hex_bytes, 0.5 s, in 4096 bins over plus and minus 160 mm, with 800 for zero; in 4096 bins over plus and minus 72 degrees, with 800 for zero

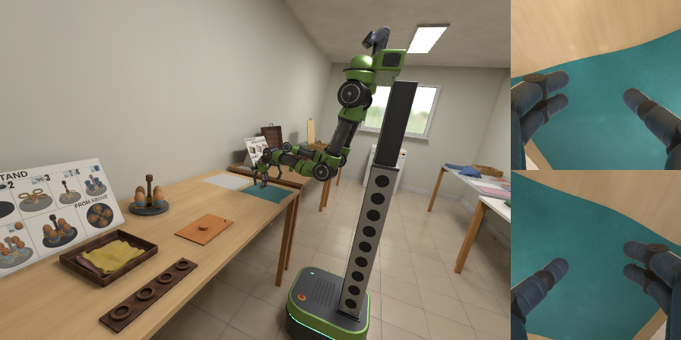R 178 484 1648, 0 100 0, 100 0 -3, 49, tips 0 -34 146, 12 33 147, -12 32 147. L 76 485 1450, 0 100 0, -63 0 78, 49, tips 0 34 145, 12 -32 147, -12 -33 147. Base. Camera 1381, 3 26 97, 99 -11 0

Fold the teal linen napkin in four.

7F98D69D780E8038689B080080080080080080080080080076A7CC9E77E98087E79B9800800800800800800800800800800800800
